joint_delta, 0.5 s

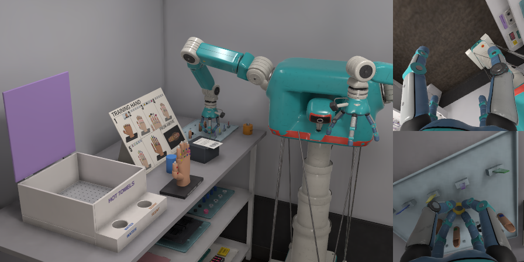R joints 154 110 76 110 93 40 56, -168 -561 31, 2 -2 -100, 29 -96 2, 19, tips 0 -16 124, 17 0 123, 0 16 124, -15 0 124. L joints 102 46 -70 82 -73 101 -30, 488 147 350, 0 0 -100, 0 -100 0, 126, tips 0 73 123, 73 0 123, 0 -73 123, -73 0 123. Torso joints 458. Base. Camera 2021 205 921, -87 -33 -36, -36 93 0

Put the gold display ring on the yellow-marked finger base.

R493483494513486510507485t500503499i497500499m500496499r505500498 B500500500
